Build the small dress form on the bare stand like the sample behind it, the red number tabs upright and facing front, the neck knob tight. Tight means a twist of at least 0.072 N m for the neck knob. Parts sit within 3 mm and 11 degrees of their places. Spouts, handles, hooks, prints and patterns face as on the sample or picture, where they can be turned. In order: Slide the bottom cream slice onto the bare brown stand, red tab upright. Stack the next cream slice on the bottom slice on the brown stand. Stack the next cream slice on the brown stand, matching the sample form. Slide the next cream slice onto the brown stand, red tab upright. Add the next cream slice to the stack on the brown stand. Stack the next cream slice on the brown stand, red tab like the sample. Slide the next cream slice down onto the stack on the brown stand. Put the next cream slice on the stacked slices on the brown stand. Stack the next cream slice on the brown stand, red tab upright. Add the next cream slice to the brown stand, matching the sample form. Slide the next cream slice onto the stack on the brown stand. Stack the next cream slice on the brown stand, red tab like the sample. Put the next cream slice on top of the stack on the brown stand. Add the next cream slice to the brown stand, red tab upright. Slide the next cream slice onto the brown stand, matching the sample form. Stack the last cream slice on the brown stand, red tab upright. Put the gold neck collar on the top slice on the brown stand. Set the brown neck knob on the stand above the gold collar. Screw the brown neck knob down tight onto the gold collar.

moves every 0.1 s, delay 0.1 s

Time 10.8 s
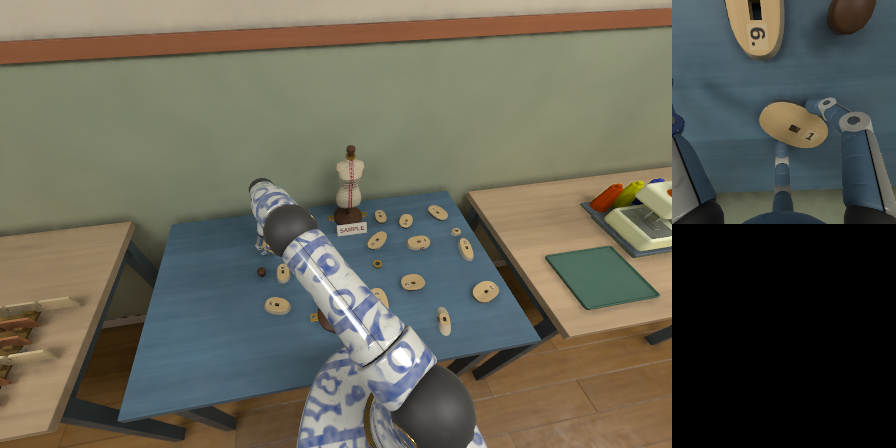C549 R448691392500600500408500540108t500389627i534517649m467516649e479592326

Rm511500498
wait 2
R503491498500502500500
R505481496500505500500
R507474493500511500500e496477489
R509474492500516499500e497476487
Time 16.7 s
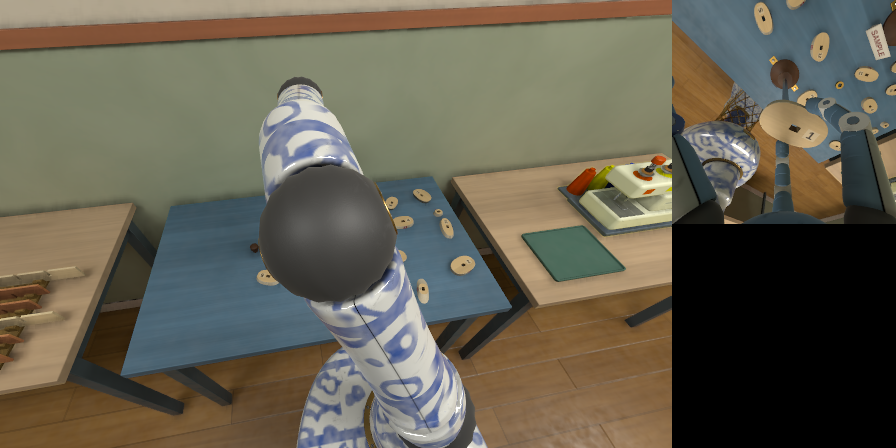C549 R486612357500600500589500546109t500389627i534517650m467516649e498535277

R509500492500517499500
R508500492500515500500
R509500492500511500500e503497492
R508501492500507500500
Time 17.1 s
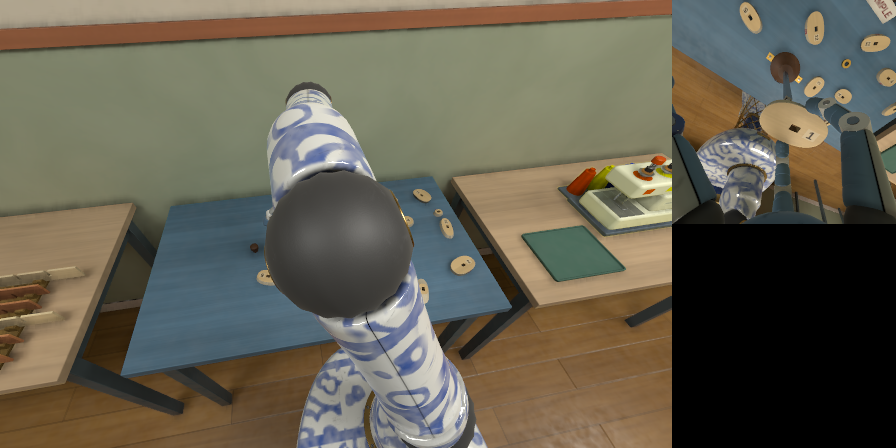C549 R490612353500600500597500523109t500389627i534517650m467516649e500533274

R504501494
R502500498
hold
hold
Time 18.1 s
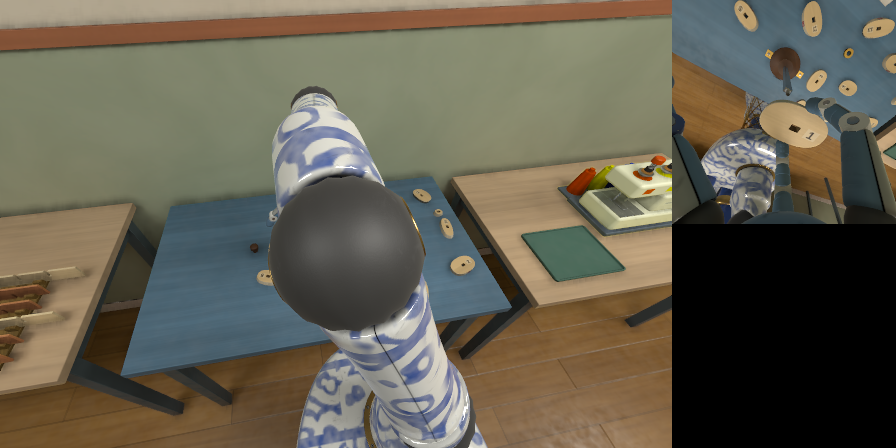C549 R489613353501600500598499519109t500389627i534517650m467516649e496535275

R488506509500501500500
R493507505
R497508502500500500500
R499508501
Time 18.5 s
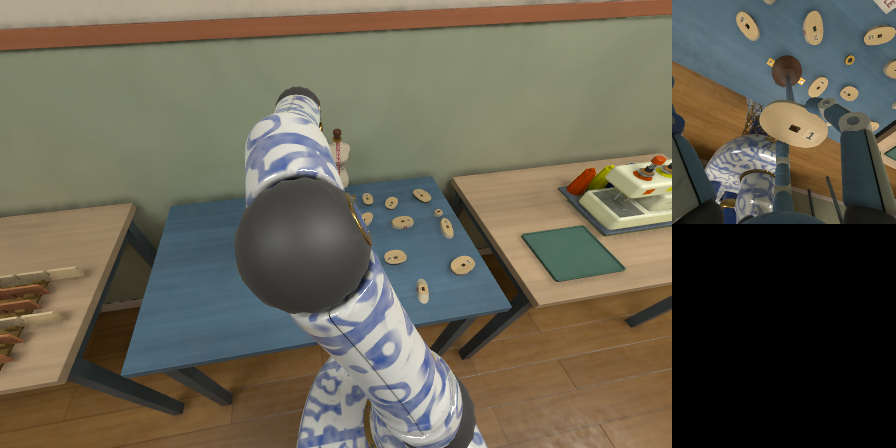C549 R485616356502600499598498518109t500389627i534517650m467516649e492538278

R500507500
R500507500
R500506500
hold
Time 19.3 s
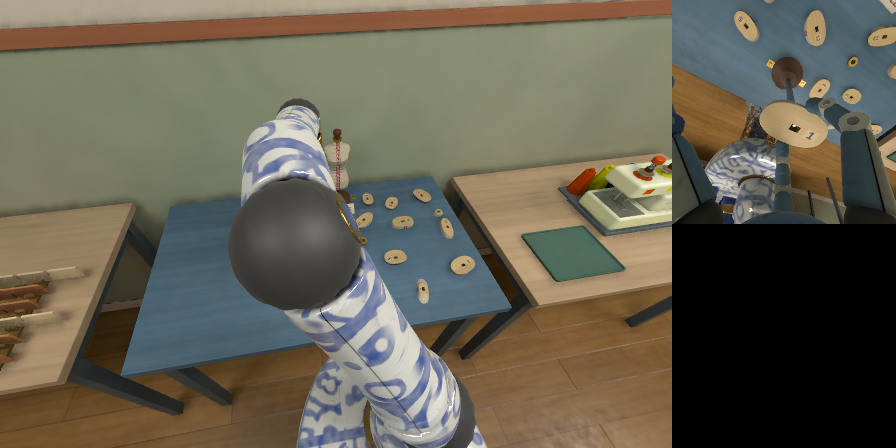C549 R485620357502600499598498518109t500389627i534517650m467516649e491538278

R500506500
R500512500500500499500
R499516500501500494500
R498518499502500489500
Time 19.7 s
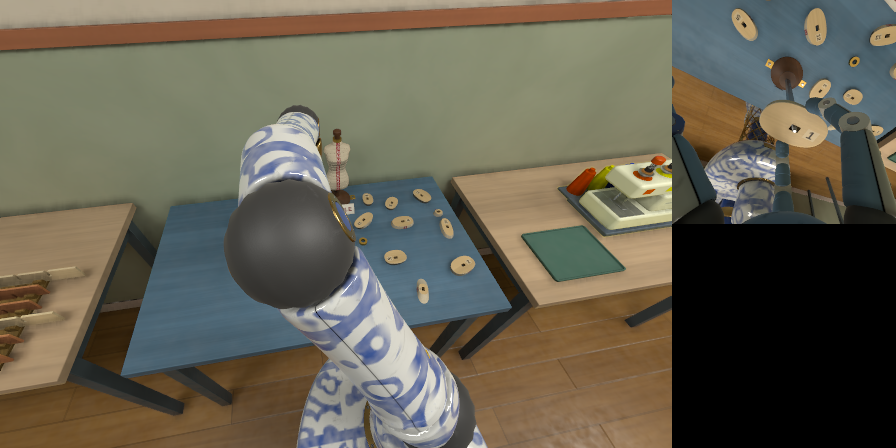C549 R485625357506600499598495518109t500389627i534517650m467516649e488540279

R497521499503500485500
R498523500503500483500
R498524500503500482500
R498526500503500483500
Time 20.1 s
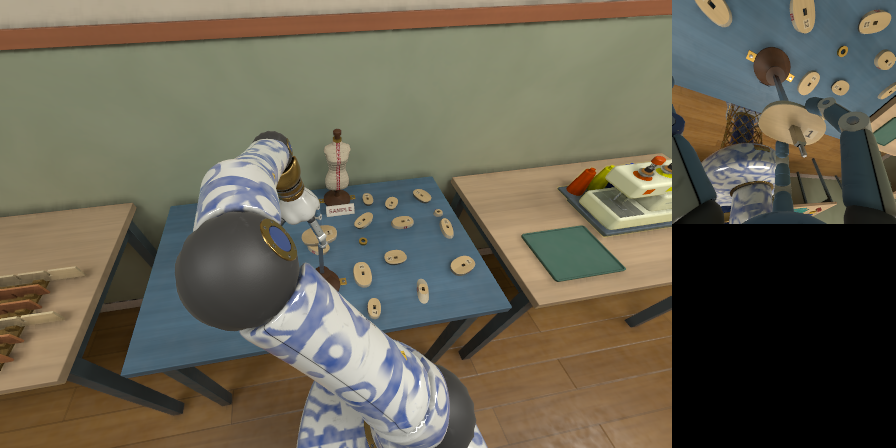C549 R484634357530595503594470517108t500389627i534516650m467516649e475550278

R499534500503500487500e470532498
R500544500502500493500e475530502
R501549500
R501553500500499499500
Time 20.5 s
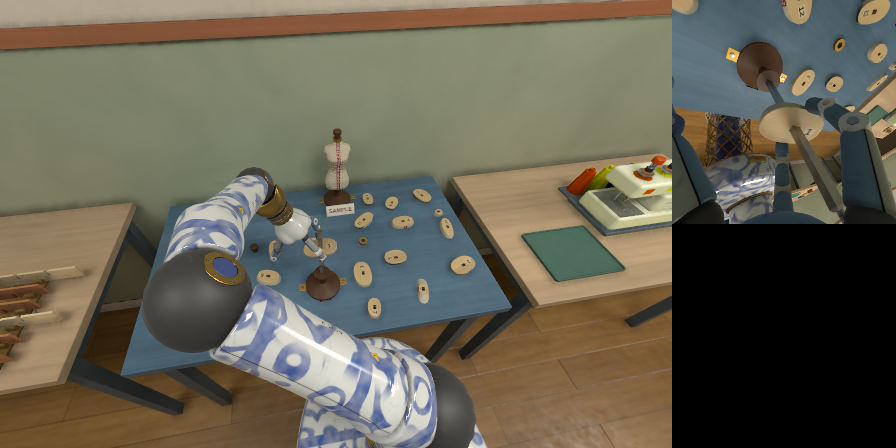C549 R484652357542591505589458516108t500389627i534516650m467516649e464562279

R501551500
R501547500
R501536500
R501522500
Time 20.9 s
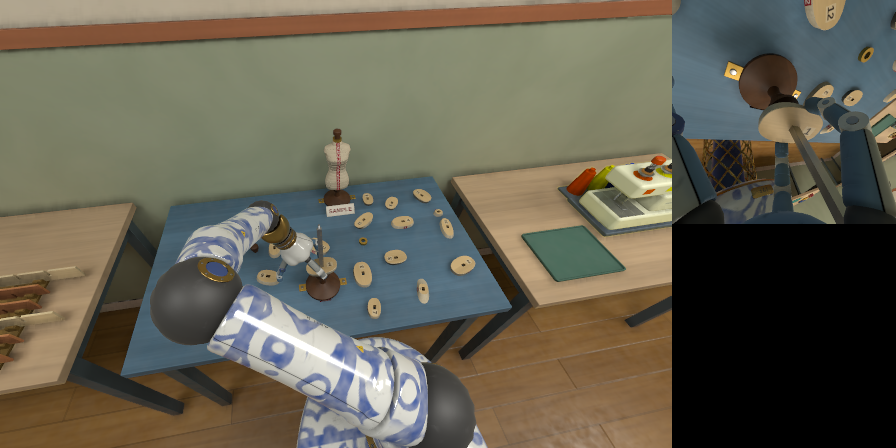C549 R485672357543590505589457517108t500389627i534516650m467515649e459572284

R501510499
hold
R500500500
hold
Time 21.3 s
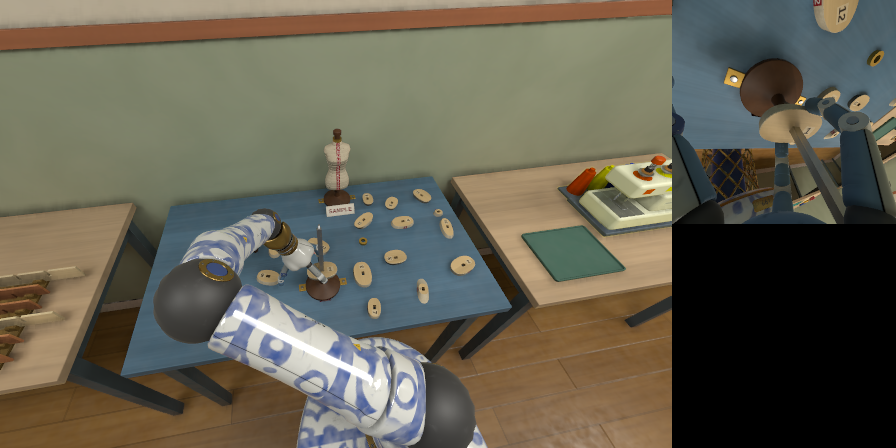C549 R485674357542590506589457517108t500389627i534516650m467515649e459574284

Ri509505500m489506500
Ri513508500m487508500
Ri514508500m486508500
Ri509506499m491506499
Ri500502498m500503498
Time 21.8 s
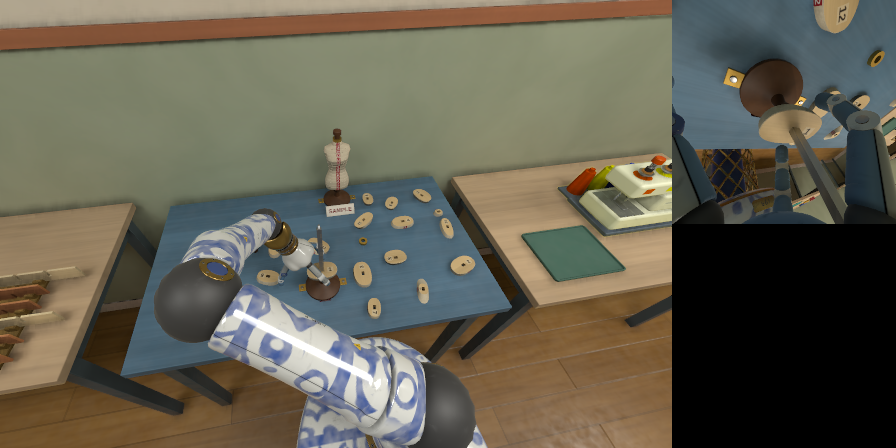C549 R485675357542590506589457517128t500389627i547524650m454523649e459573285

Ri497501498m503501498
Ri496500498m504500499
Rm502500499
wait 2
R490491498
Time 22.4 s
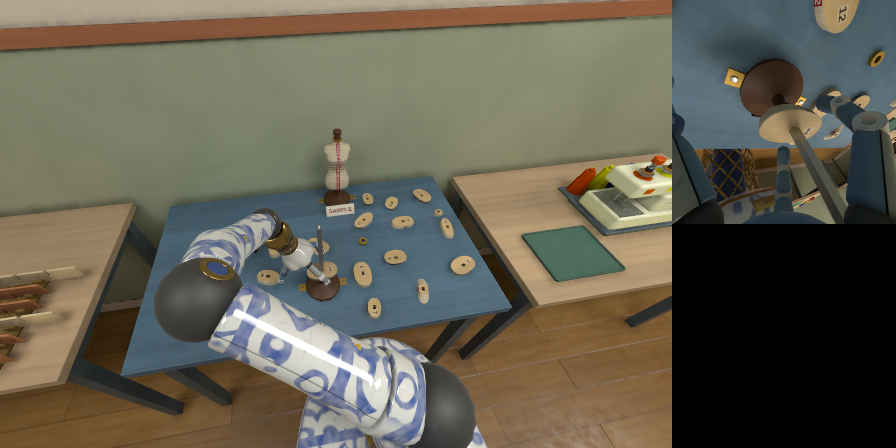C549 R485675357542591506589458517124t500389627i543524647m457524647e459573285

R479482498
R469480506500499502500
R467482518500498503500
R479486534499497503500
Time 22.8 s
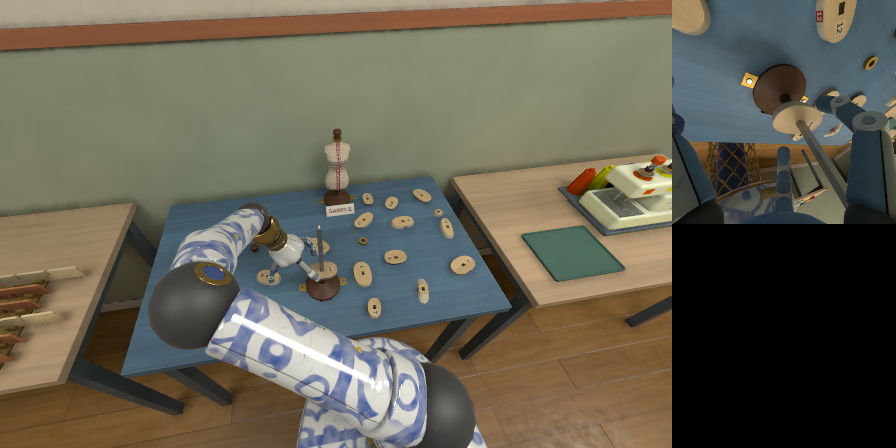C549 R474668358540591506590459518124t500389627i543524647m457524647e459572284

R495490546499497504500
R515496548499496505500
R531500543499496505500e517502535
R542502534500496505500e519496530
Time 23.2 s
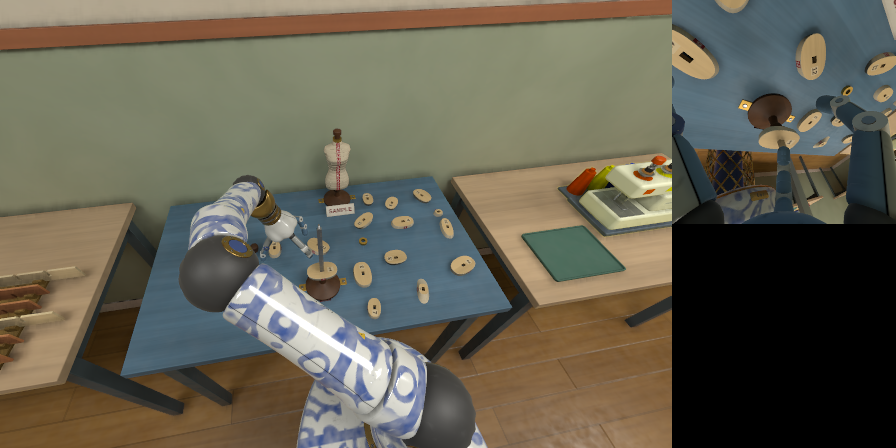C549 R475664377535593506591464523124t500389627i543524647m457524647e465575300

R549503525500496505500e521491525
R552504517499496505500
R553506511499496504500
R554506506500496504500
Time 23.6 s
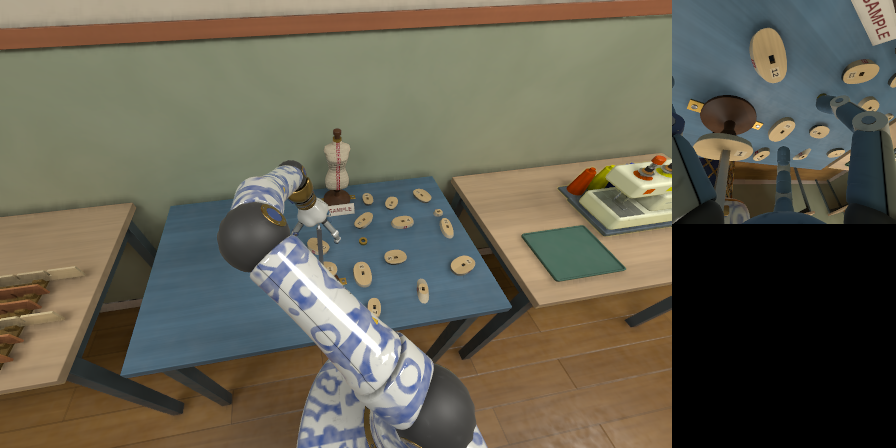C549 R496666387528596506591472529124t500389627i543524647m457524647e475570310

R555505502499496504500
R555505500499497504500
R555506498499497504500
R554506496499496504500
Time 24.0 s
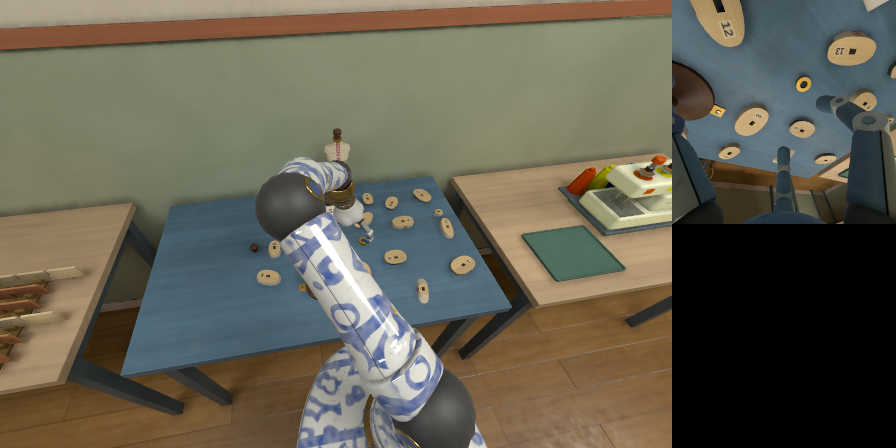C549 R520669388521597507591478534124t500389627i543524647m457524647e489564318

R555506495499496504500
R554506493498496504500e536493516
R553505492498496504500e537495515
R553505491498497504500e540496513
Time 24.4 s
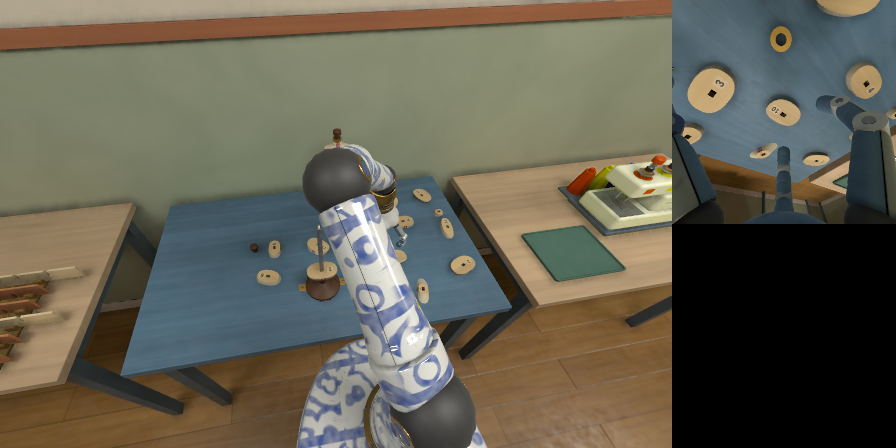C549 R544672385515599505590484540124t500389627i543524647m457524647e505561325

R553506489499497504500e541499512
R553506489499496504500
R554506488498496504500
R553507488498497504500
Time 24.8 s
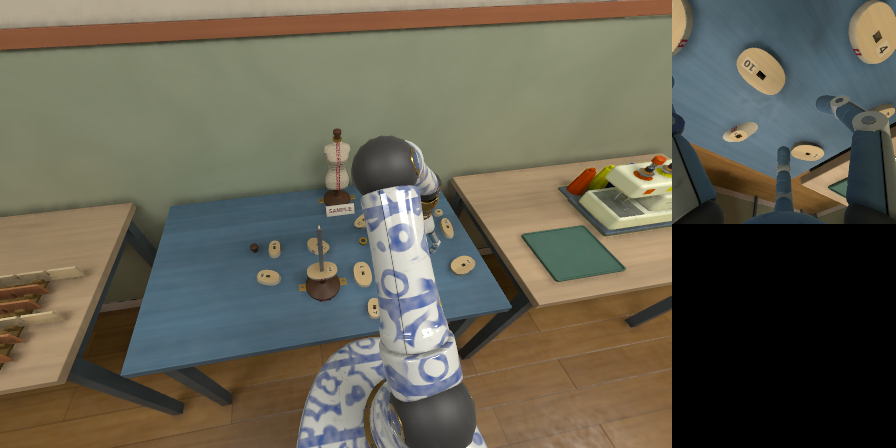C549 R567674380508600504588491546124t500389627i543524647m457524647e524561330

R553508487498497504500
R552509486498496504500
R549510486498496504500
R539512489
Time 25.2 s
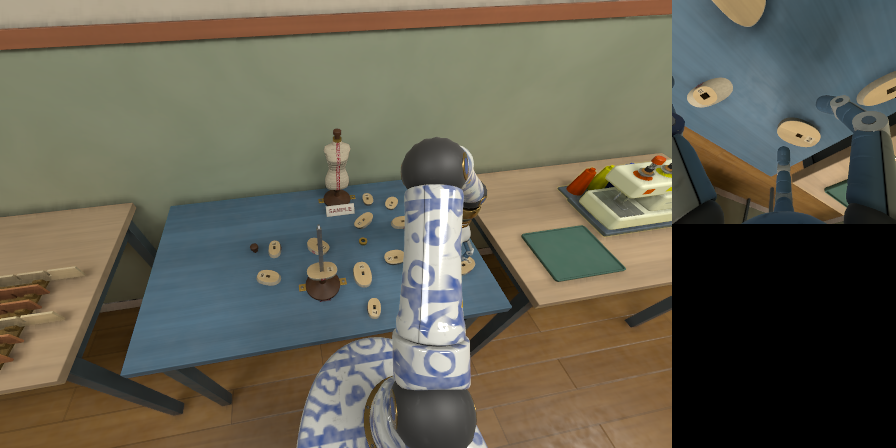C549 R590678374502600501586498551124t500389627i543524647m457524647e543565333

R525513492500499501500
R513508496
hold
hold
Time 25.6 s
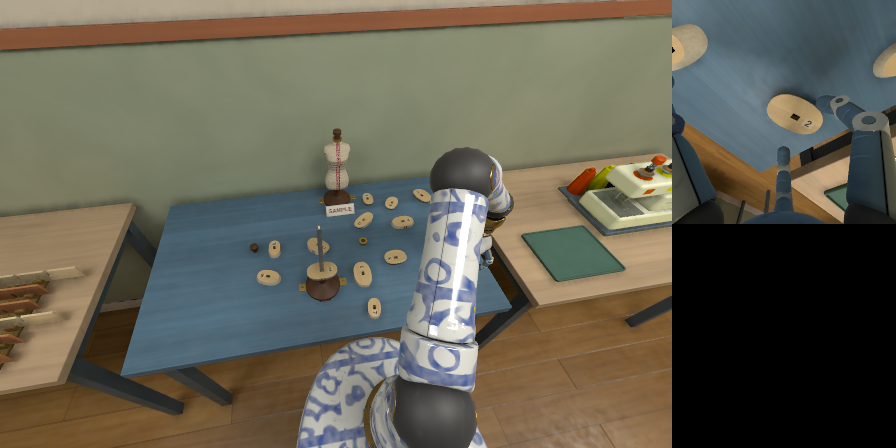C549 R599683371500600500585500552124t500389627i543524647m457524647e549568334

hold
hold
hold
hold
R500511499
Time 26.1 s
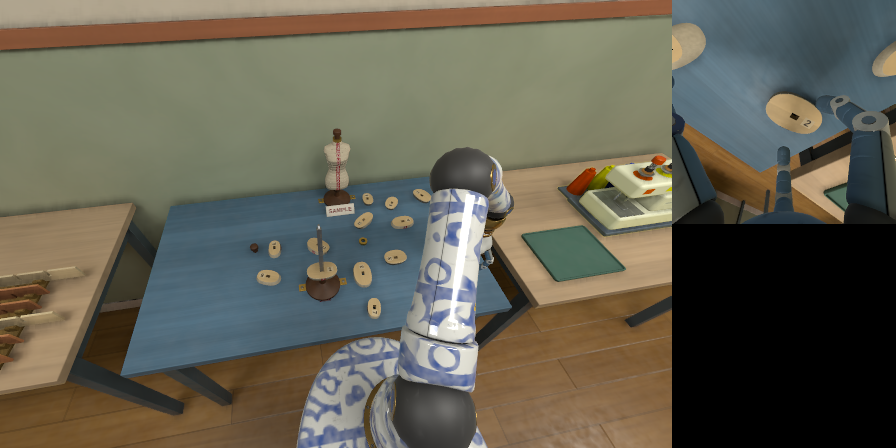C549 R599683371500600500585500552124t500389627i543524647m457524647e549568334

R500521498500501500500
R501521499
R501515500
R499508500
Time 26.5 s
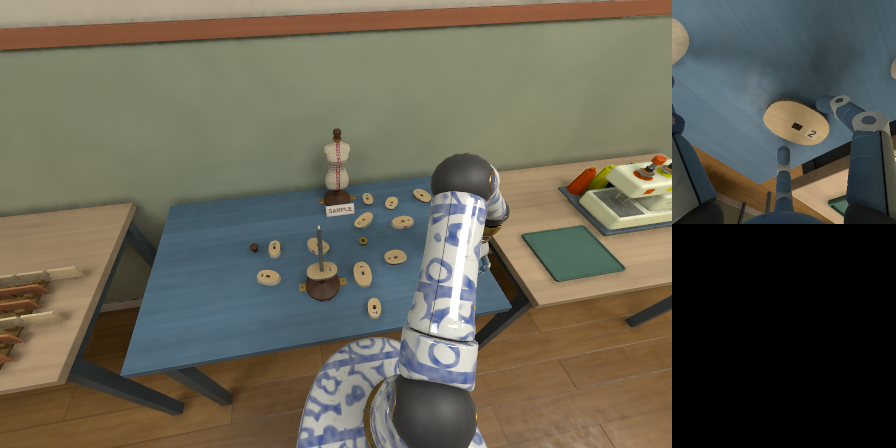C549 R600691371500600500586500551124t500389627i543524647m457524647e551573336

hold
R500500499
hold
Ri491496500m508496500
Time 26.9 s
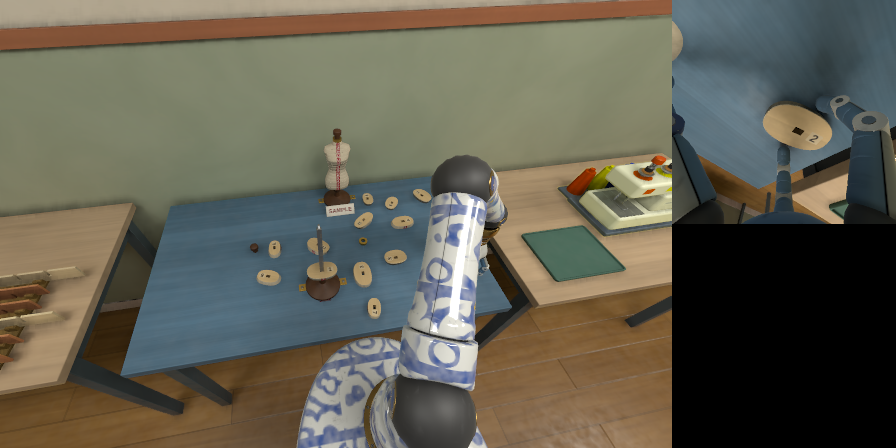C549 R599691371500600500586500551124t500389627i543524647m457524647e551573336

Ri491495502m508496502
Ri490494501m509495501
Ri490494500m509495501
Ri488493499m511494500
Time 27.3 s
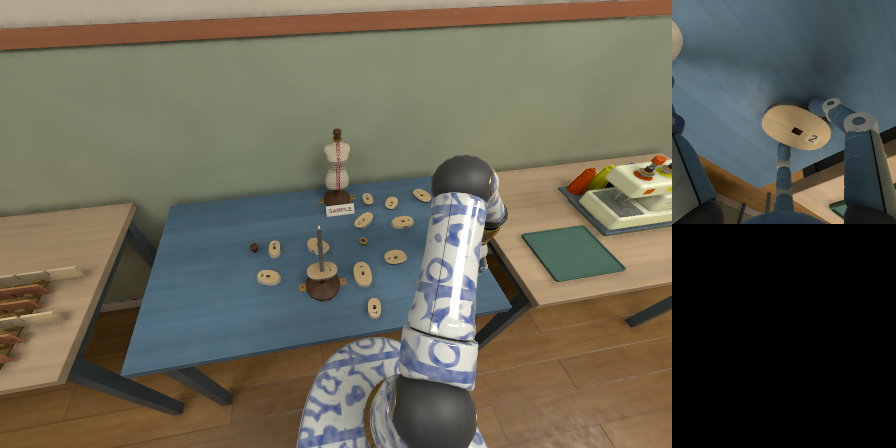C549 R599691371500600500586500551112t500389627i535519648m464520648e551573336

Ri488495499m511495500
Rm513496499
hold
hold
Ri489499498
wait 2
R494489498e491492498
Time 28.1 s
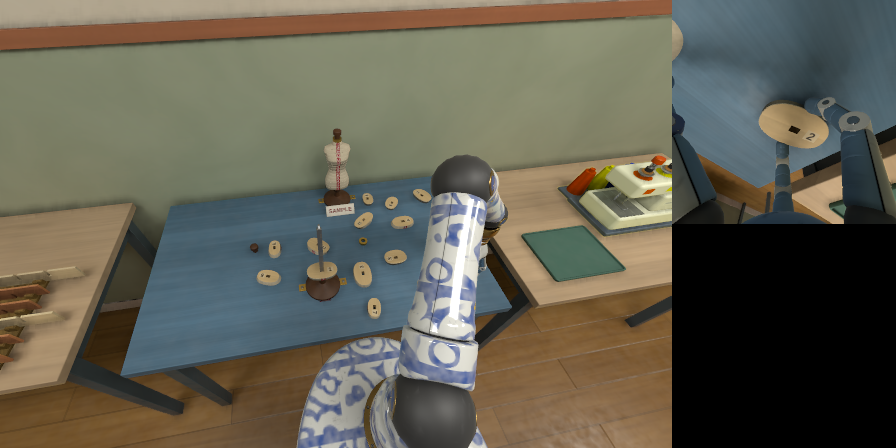C549 R600691371500600500586500551109t500389627i534516649m465517649e551573336

R487477494500501500500
R477469489500503500500
R469467486499504500500
R463466485499505500500
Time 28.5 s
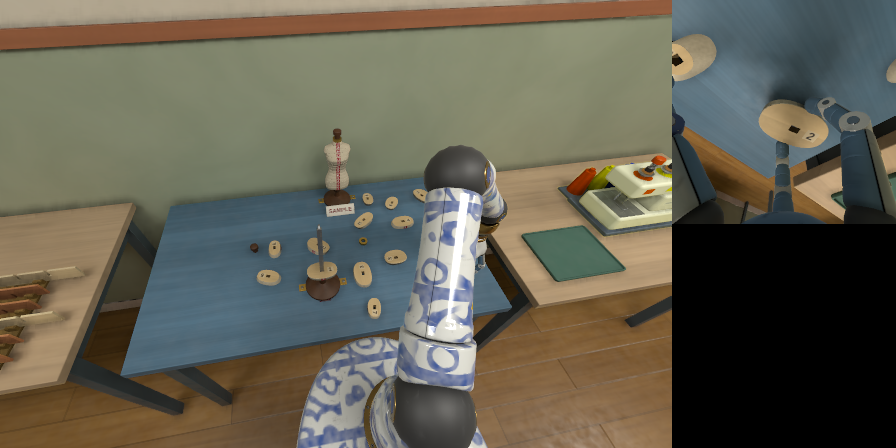C549 R592681367500600500587500549109t500389627i534516649m465517649e541562331

R461468484499505500500
R460469485499505500500
R459469486499505500500
R458470487499505500500
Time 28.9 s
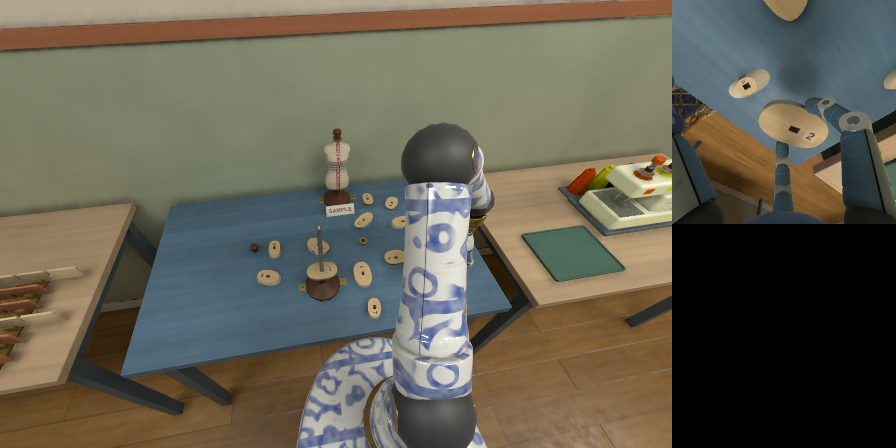C549 R575667361501600500591499542109t500389627i534516649m465517649e528548319

R457470488499504501500
R458470490499504501500
R458469491499505500500
R458468492499505500500e481483465
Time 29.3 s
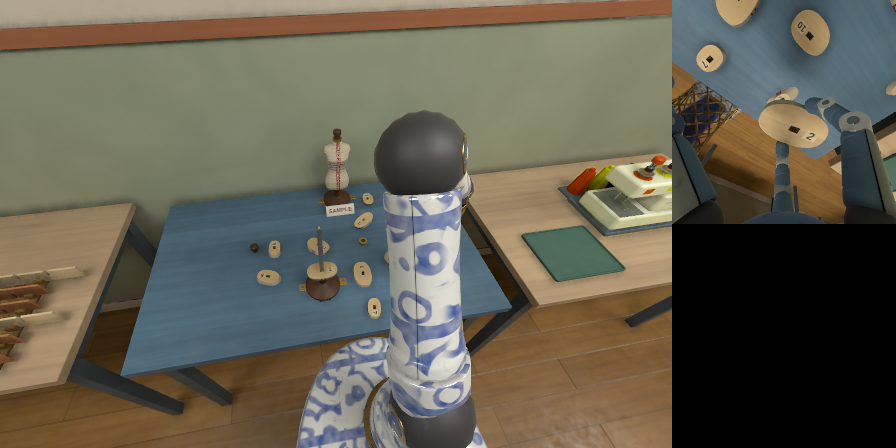C549 R556654356500600500593500536109t500389627i534516649m465517649e518538303

R459468494499505500500
R458468495499505500500
R459468496499505500500
R459468497500504500500
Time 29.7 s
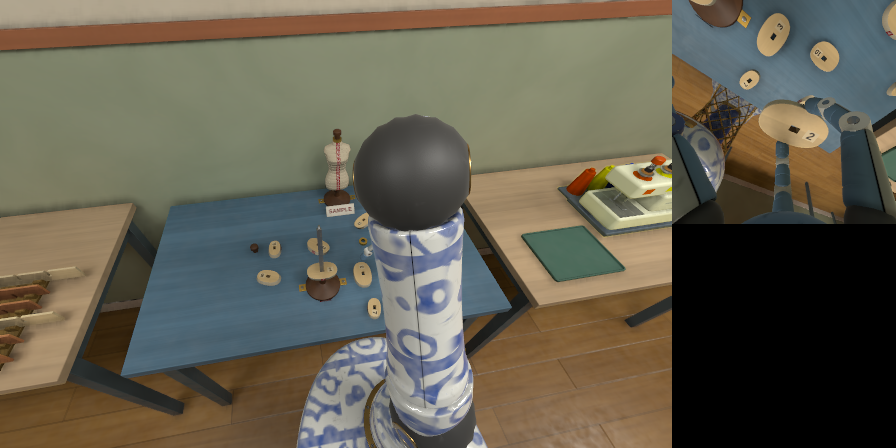C549 R538640353501600499596499529109t500389627i534516649m465517649e515532288

R459468498500505501500
R459468498499505501500
R459469499499505500500
R458470500499505500500
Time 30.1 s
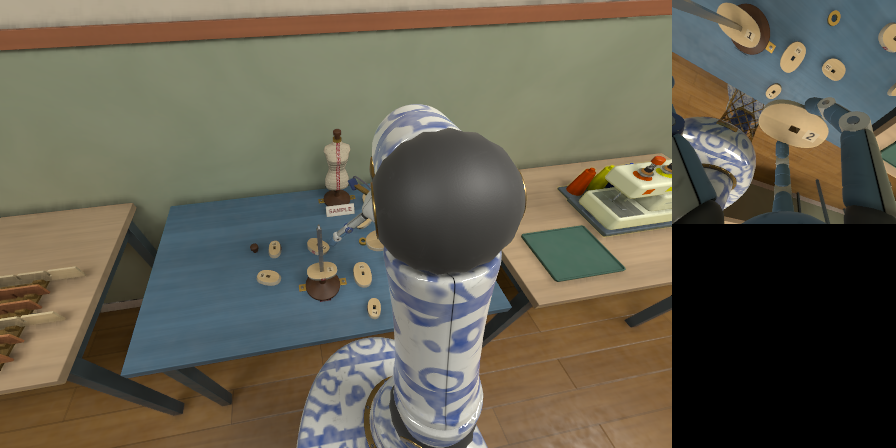C549 R520626352501600499598499522109t500389627i534516649m465517649e517529278

R456471499500504501500
R455475499500504501500
R455480498499505500500
R461489497
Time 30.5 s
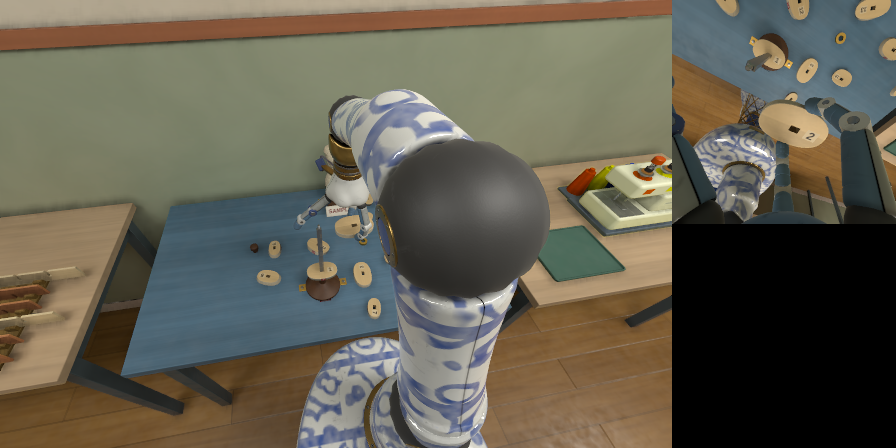C549 R501614352501600499599499515109t500389627i534516649m465517649e515529276

R472497497
R485500498500500501500
hold
hold
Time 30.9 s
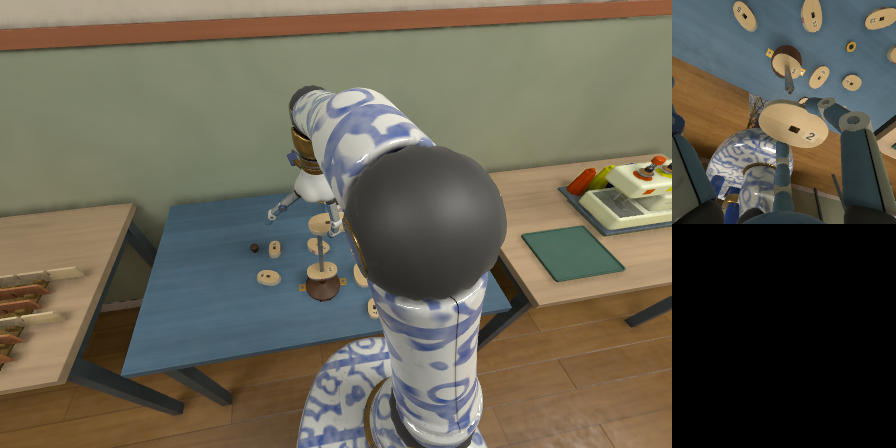C549 R490613351501600498599499513109t500389627i534516649m465517649e512530276

hold
hold
hold
hold
R494501507
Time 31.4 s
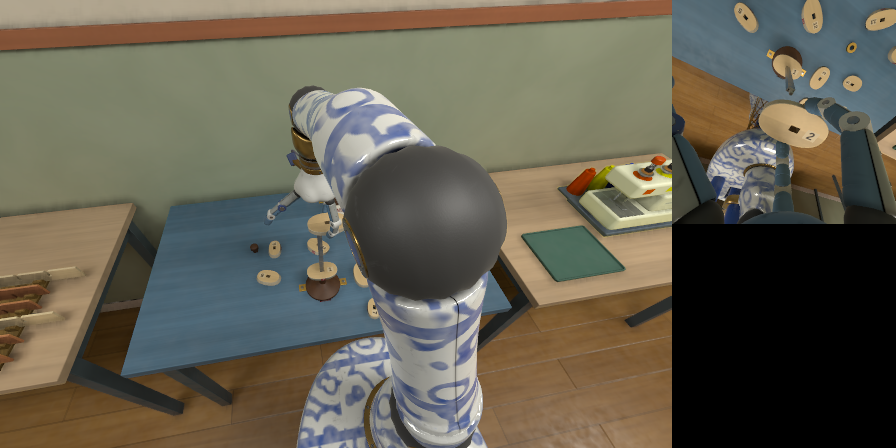C549 R490613351500600498599500513109t500389627i534516649m465517649e512530276

R488503514499500499500e475510510
R486505514e474511512
R489506511
R495507506
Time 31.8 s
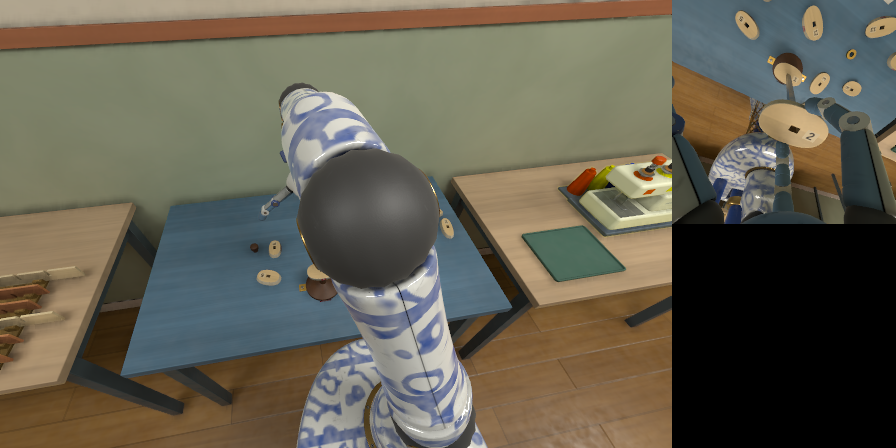C549 R485614356502600497599499513109t500389627i534516649m465517649e503534281

R498509503500499500500
R499509501
R500508500
R501506500
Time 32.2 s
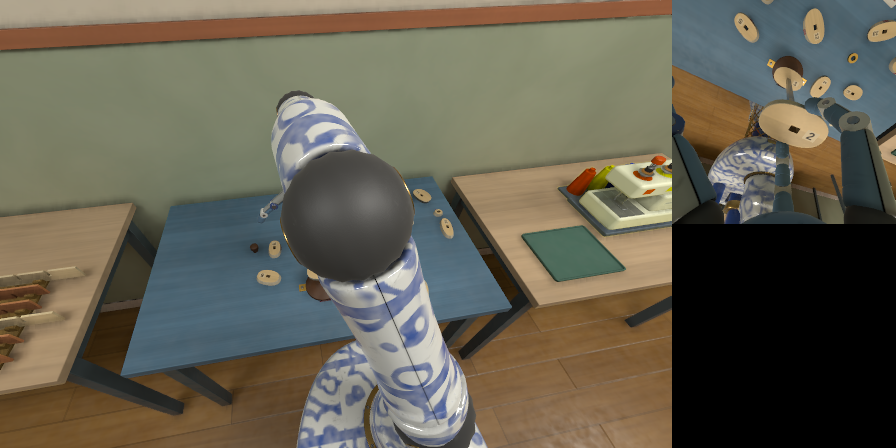C549 R485618357502600497599499514109t500389627i534516649m465517649e501535282

R500505500
R500504500
hold
hold
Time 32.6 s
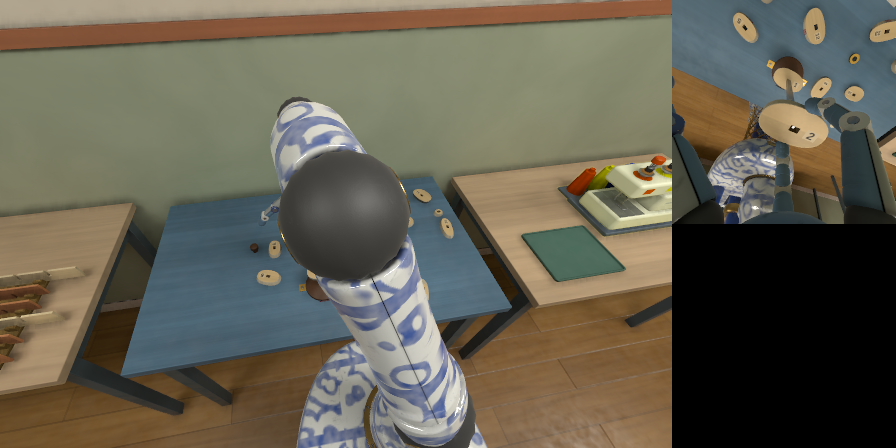C549 R485620357502600497599499514109t500389627i534516649m465517649e500535283

hold
R500506500
R500512499
R499515500501500496500
R499517500502500490500
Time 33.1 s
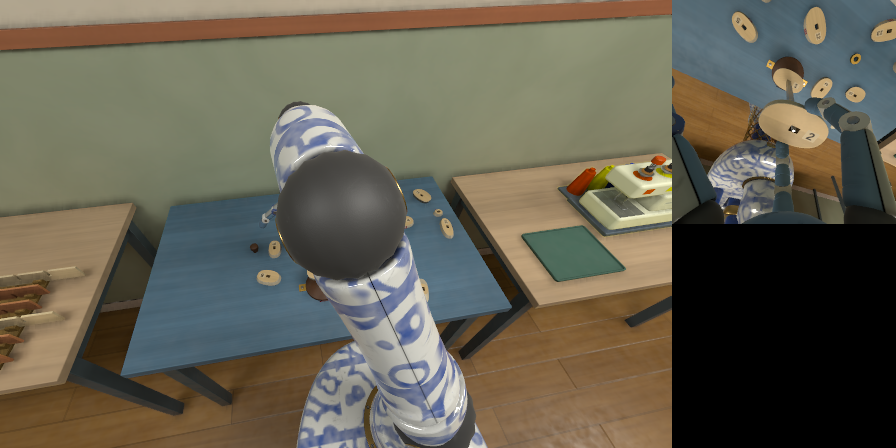C549 R485623357502600497599498514109t500389627i534516649m465517650e498536283

R497520500502500486500
R497522500502500483500
R498524500503500482500
R498526500503500483500
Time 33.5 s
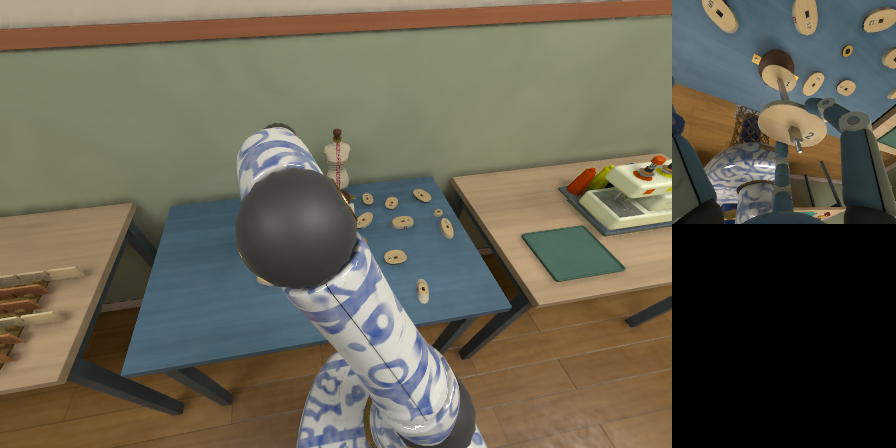C549 R484633357525597500596476513109t500389627i534516649m465517649e486543283

R499533500502500486500
R500541500502500491500
R500547500
R500551500
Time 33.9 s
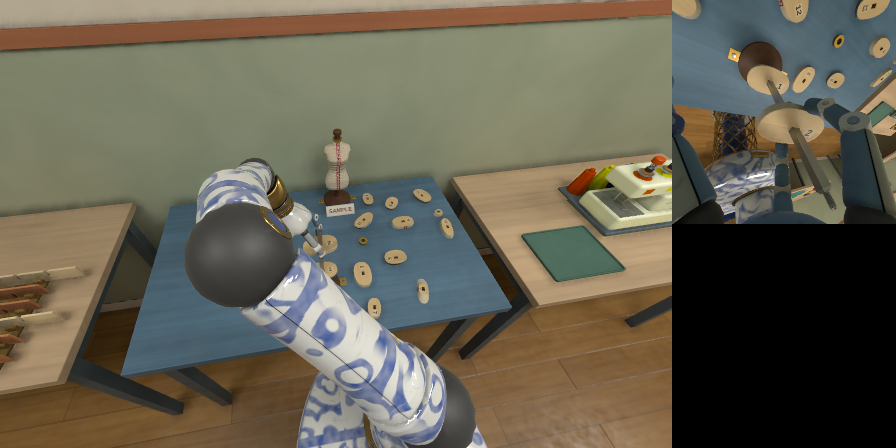C549 R484648357541591503590459512109t500389627i534515649m465516649e474554286

R501549500500500500500
R501544500
R501532500
R500520499
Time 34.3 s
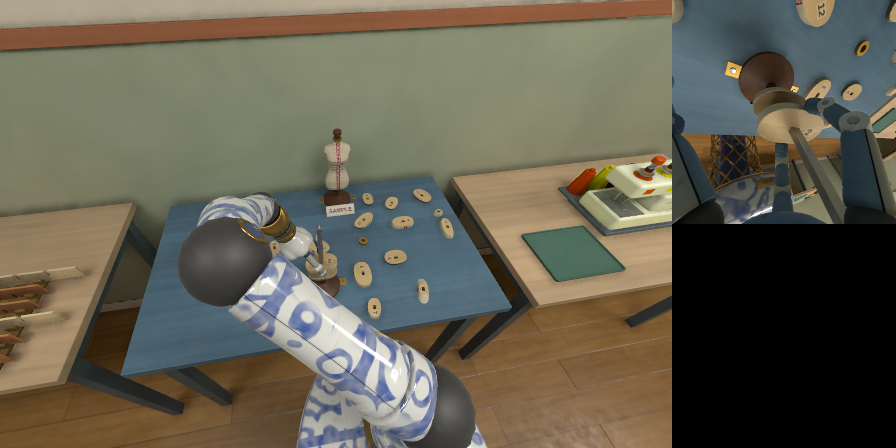C549 R484668357542591503590458512109t500389627i534515649m465516649e468564291

R501509500
R500502500
hold
hold
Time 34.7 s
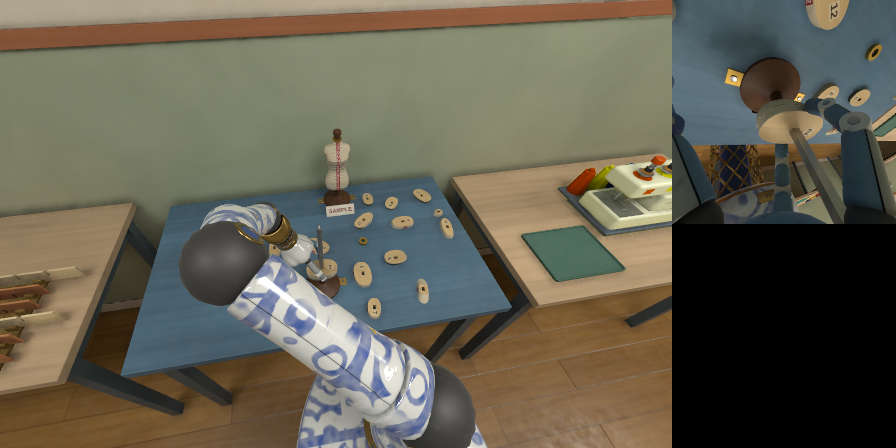C549 R484672357542591503590458512109t500389627i534516649m465517649e467565292

Ri509505500m493504500
Ri513508500m487508500
Ri514508500m486508500
R500500500i509506499m491506499
Ri500502498m500502498
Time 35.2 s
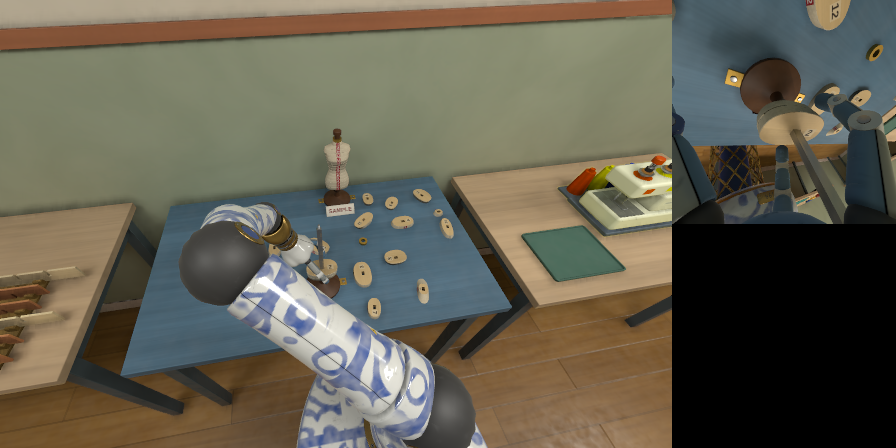C549 R484672357542591503590458512129t500389627i546524649m453524650e467565292

Ri496500498m504500498
Ri496500499m505500498
hold
hold
hold
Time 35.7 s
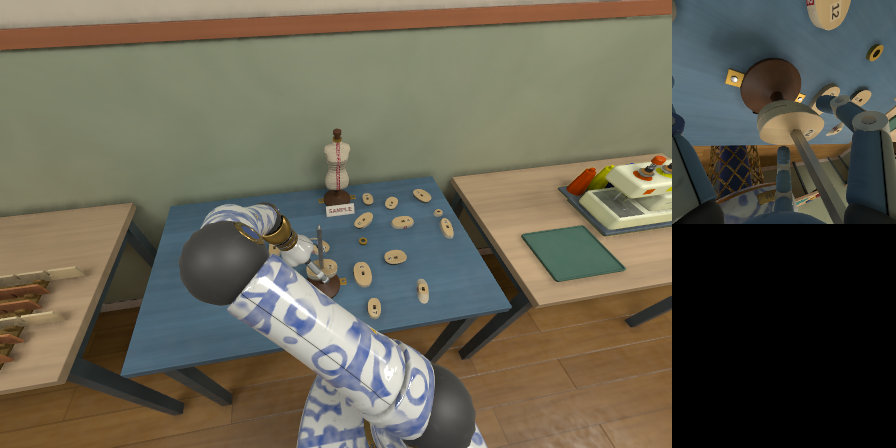C549 R484672357542591503590458512124t500389627i543524647m458524647e467565292

R491491499
R480483498500499500500
R470481497500495501500
R465482500499491502500e498497489
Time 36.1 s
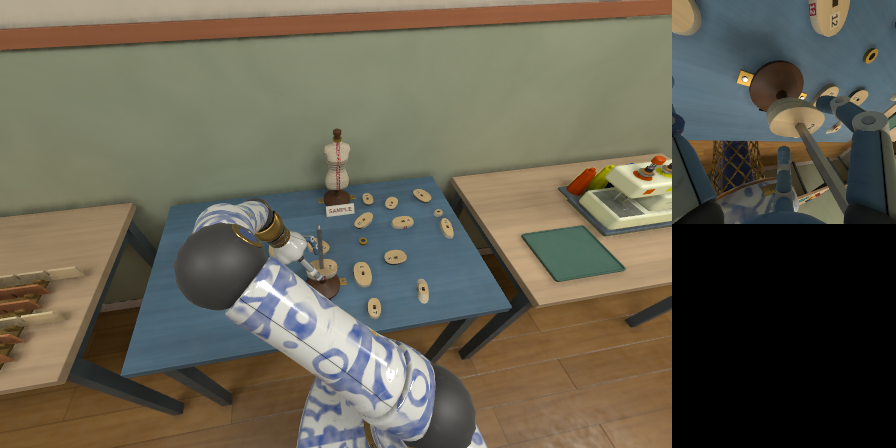C549 R476666357541591505590459515124t500389627i543524647m458524647e467563288

R470482511499487504500
R481482523499484505500
R497484533498482505500
R510488536498482505500
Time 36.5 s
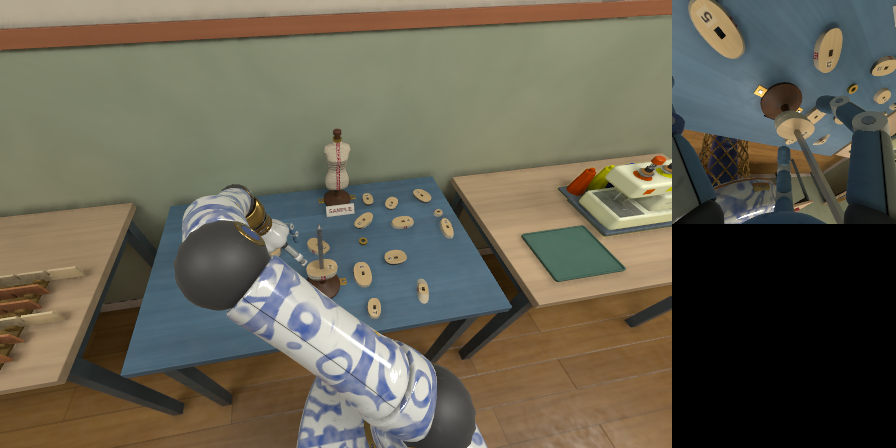C549 R468659365533594511586465536124t500389627i543524647m458524647e470561291

R519491537499482505500
R524493535498482504500
R528496531498483504500
R531497529498483504500
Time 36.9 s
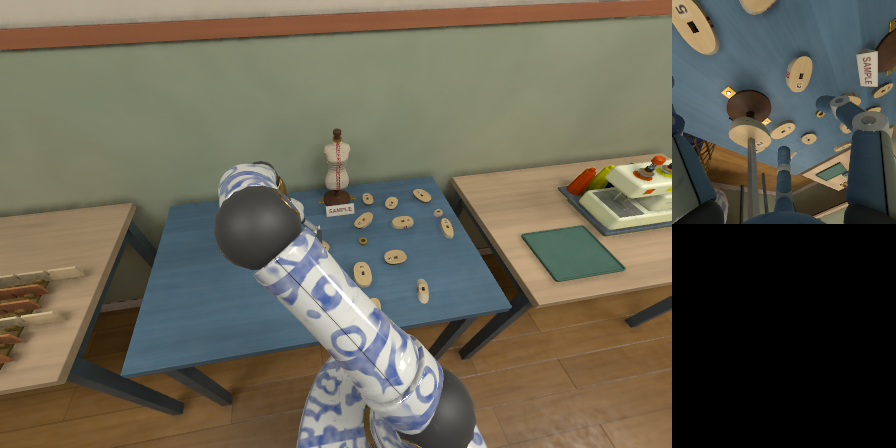C549 R477656381524596516575472559124t500389627i543524647m458524647e480557301

R534498526497483504500
R535500523497483504500
R537503519497483504500
R539505513497483504500
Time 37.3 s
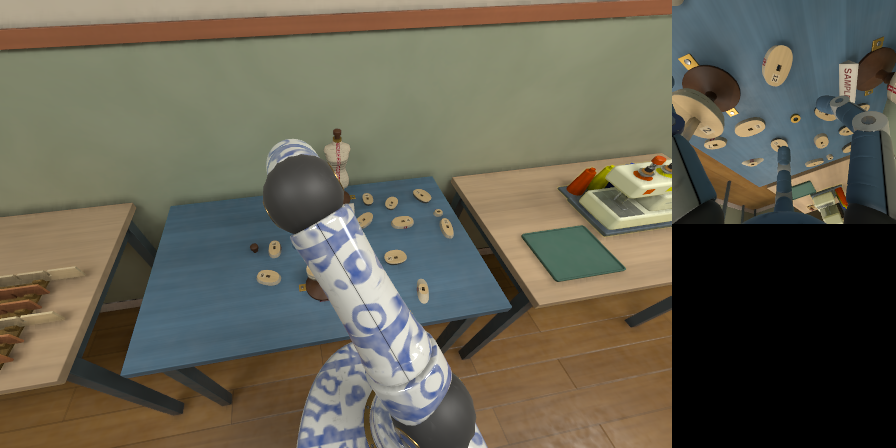C549 R493656391514598516559479578124t500389627i543524647m458524647e493554311

R540509504496483503500
R539512495496482502500
R535515486496482502500
R530516479496483502500
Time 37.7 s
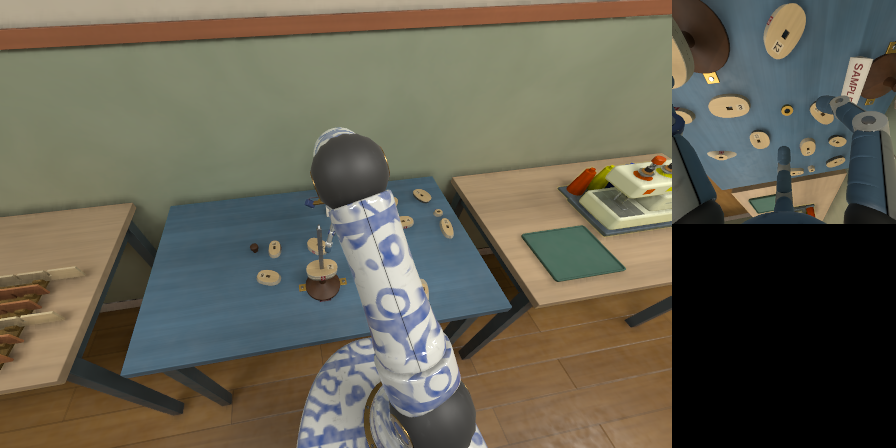C549 R509662389506599513536486592124t500389627i543524647m458524647e506551316

R525518473495483502500
R520519469495483502500
R515520466495483501500
R512521465495483501500
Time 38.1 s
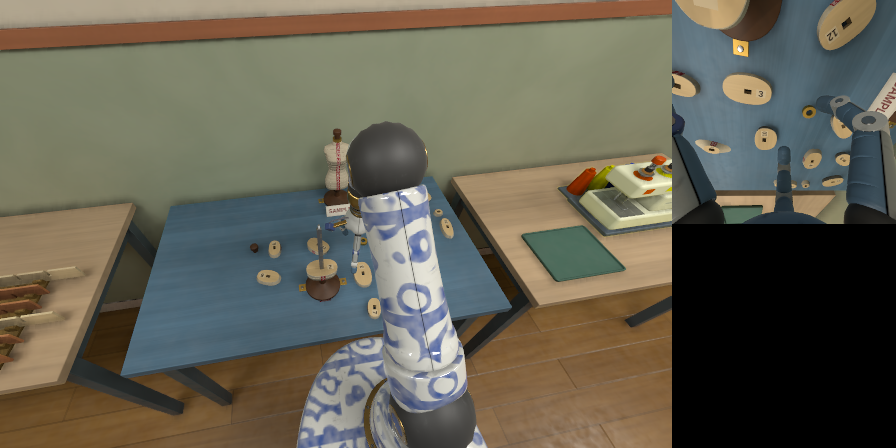C549 R518670376501600507511493599124t500389627i543524647m458524647e515548316

R509522467495483501500
R506523469495484500500
R504522475496489500500
R502519484498495500500
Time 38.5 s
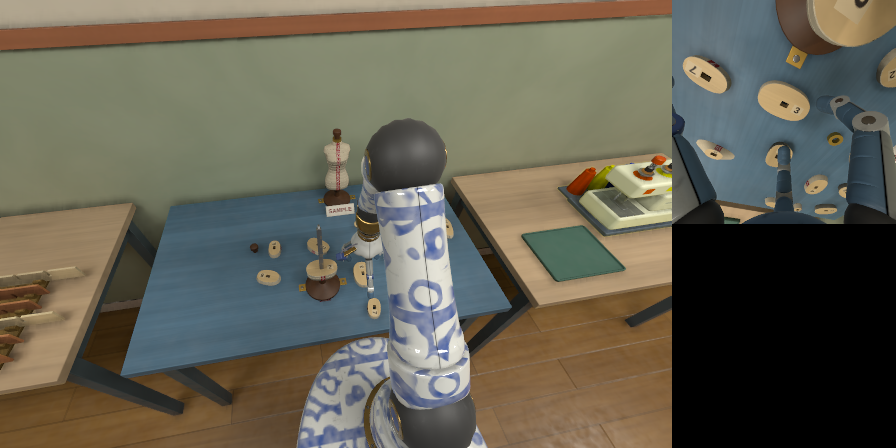C549 R521680363500600501489499599124t500389627i543524647m458524647e520549319

R501511492
hold
hold
hold
R500500500
